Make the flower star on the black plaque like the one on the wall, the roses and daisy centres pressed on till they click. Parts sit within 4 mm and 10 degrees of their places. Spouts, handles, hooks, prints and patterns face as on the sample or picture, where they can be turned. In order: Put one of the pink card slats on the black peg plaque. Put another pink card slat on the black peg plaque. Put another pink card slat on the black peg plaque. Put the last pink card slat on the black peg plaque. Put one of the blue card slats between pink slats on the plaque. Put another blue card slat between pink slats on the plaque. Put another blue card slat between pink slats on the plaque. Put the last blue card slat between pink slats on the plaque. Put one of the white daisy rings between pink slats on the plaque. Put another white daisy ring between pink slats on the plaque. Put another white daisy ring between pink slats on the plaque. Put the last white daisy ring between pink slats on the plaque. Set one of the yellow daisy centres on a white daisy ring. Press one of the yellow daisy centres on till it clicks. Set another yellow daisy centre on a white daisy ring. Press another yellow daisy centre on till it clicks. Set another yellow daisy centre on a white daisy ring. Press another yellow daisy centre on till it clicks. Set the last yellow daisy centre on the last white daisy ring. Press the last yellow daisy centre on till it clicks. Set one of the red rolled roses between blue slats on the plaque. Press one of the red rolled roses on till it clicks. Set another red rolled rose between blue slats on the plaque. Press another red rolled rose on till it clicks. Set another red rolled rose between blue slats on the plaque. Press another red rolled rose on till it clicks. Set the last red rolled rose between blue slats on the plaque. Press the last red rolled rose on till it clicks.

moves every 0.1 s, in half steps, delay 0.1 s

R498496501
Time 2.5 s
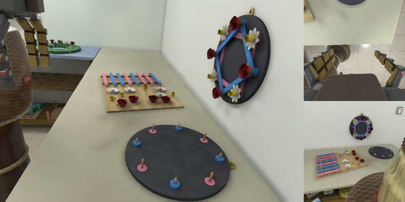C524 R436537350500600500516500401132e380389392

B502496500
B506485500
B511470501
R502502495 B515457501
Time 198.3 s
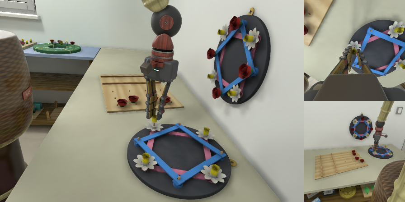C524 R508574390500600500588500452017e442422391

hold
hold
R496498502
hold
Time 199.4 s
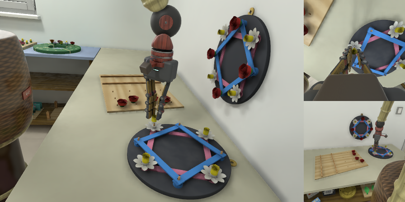C524 R508574390500600500588500452017e442423391

R501516502
R500516500
R497512499
R497504499
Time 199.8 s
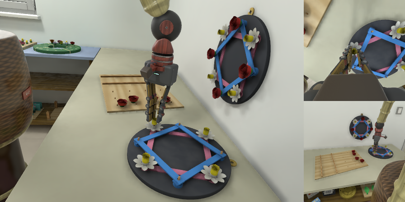C524 R508578390500600500588500452017e444425391

R498500501
hold
hold
hold
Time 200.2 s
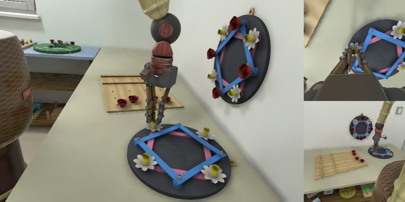C524 R508578390500600500588500452017e444426391

R497496499500500500510
R497496499500500500507
hold
hold
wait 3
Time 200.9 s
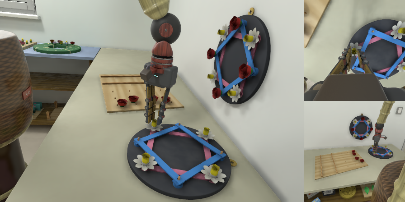C524 R508578390500600500588500452024e444426391

hold
R498492501
R498486501
R498482501500500500489
R497484499
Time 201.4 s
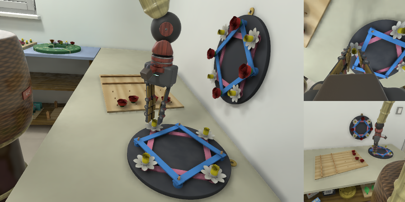C524 R508577390500600500588500452024e443424391

R497490499
hold
R498496501500500500488
hold
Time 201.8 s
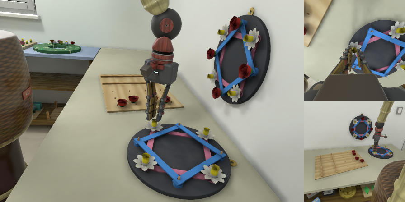C524 R508576390500600500588500452012e443424391

hold
hold
R497498499
R497506499
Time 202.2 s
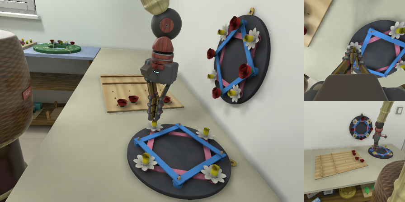C524 R508576390500600500588500452004e443424392

R498514501
R498520501
R498524501
R496530500
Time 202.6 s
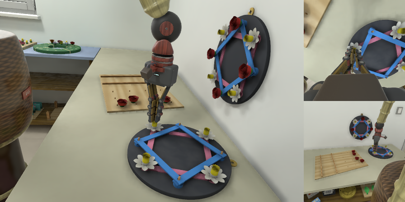C524 R508578390500600500588500452003e444425392

R496534500
R496536500
hold
hold
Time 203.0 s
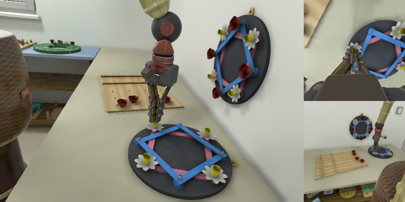C524 R509578391500600500587500452003e445427392

R490524498
R489512501
R489490510
R491468525500502500540
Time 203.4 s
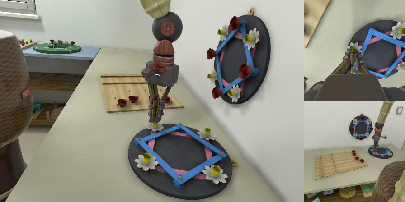C524 R509577391499600500588500452002e444426392

R493460556501506497540
R493464585501508497540
R492482606500508500540
R498494612501508502540
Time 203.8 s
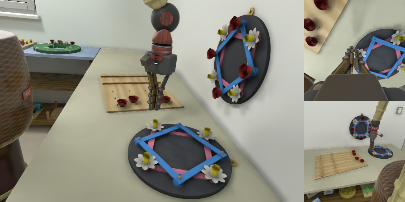C524 R507571407501600500585499447009e441421401

R499500611501510502540
R498498609500510500538
R497496610502510499500
R498498607502510499500
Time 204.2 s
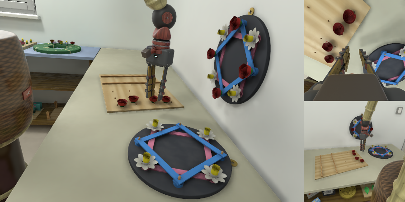C524 R507572431500600499581500441043e440423415

R497510594502508499500
R498520578502506499500
R497520551
R499514523
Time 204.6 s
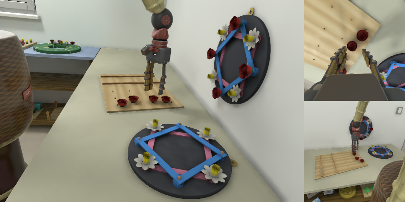C524 R507576449500600499578499437055e441427425

R498504505
hold
hold
hold
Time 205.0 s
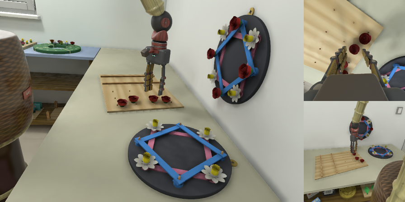C524 R507576450500600500578500438055e441428426

R501508497
R501520497500502500500
R501530497
R499532498500500500475
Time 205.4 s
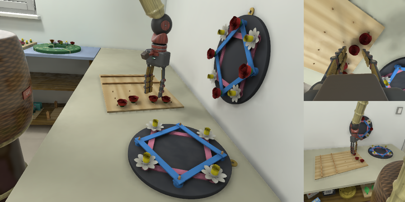C524 R507581450500600500578500437055e443431426

R496524497
R499510498502500499500
R499500498
hold
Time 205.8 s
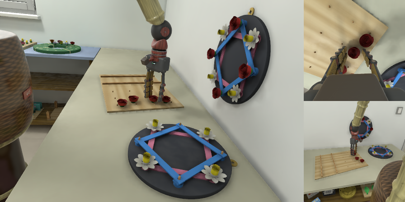C524 R507585450500600500578500437053e444434426

hold
hold
hold
hold
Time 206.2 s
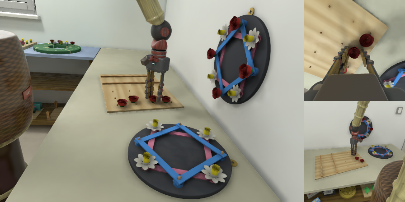C524 R507585450500600500578500437038e444434426

hold
hold
hold
hold
